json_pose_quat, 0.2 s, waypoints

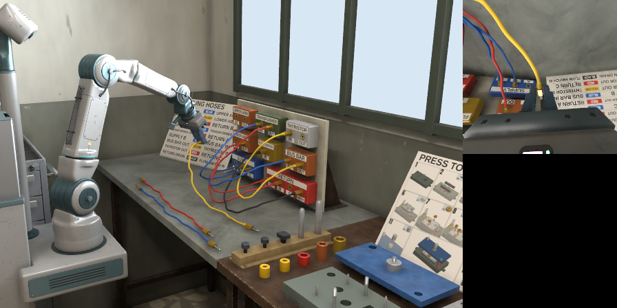R 594 200 176, 50 16 -85, -29 96 1, 15. Base. Camera -266 -1459 611, 50 83 -25, 86 -51 0
{"arm": {"position": [0.594, 0.200, 0.176], "rotation": [0.270, -0.142, 0.951, 0.044], "gripper": 0.015}, "base": [0.000, 0.000, 0.000]}

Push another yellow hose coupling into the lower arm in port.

{"arm": {"position": [0.611, 0.193, 0.189], "rotation": [0.273, -0.059, 0.960, 0.020], "gripper": 0.000}}
